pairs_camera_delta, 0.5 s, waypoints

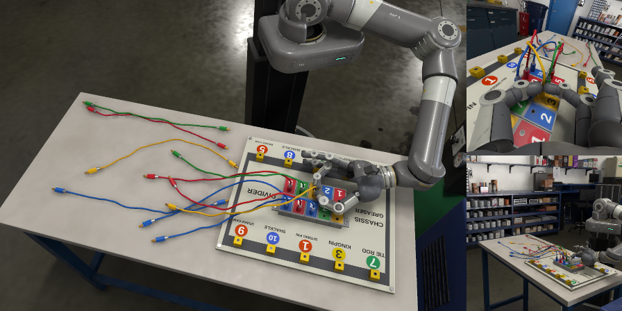R 225 94 961, -97 19 18, -10 -89 44, 1, tips 0 -15 158, 30 97 175, 0 9 159, -30 97 175. Base. Camera 919, 0 -56 -83

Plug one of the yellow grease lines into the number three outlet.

position x=+11 y=-3 z=-1 rotation rx=+0.9 ry=+0.5 rz=-0.1 grip=+26 thumb thumb_x=+0 thumb_y=-12 thumb_z=+1 index index_x=+0 index_y=+28 index_z=-19 middle middle_x=+0 middle_y=+15 middle_z=+1 ring ring_x=+0 ring_y=+27 ring_z=-19 | base forward=+0 left=+0 turn_left=+0.0
